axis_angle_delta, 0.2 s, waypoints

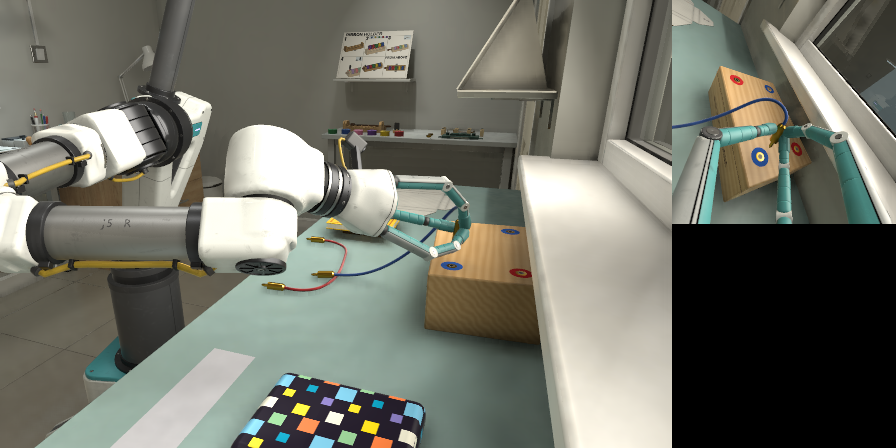R 690 -380 139, 78 52 -36, 60 -78 18, 5, tips 0 -17 198, 4 2 199, -4 2 199. Base. Camera 581 -968 340, -10 94 -32, 99 10 0

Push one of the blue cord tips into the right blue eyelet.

position: 0.0 0.3 -1.1; rotation: -0.29 -0.55 -0.79 0.7; gripper: 1.2; thumb: 0.0 1.3 -0.4; index: -1.9 -1.0 -0.9; middle: 1.9 -1.0 -0.9
base: 0.0 0.0 0.0
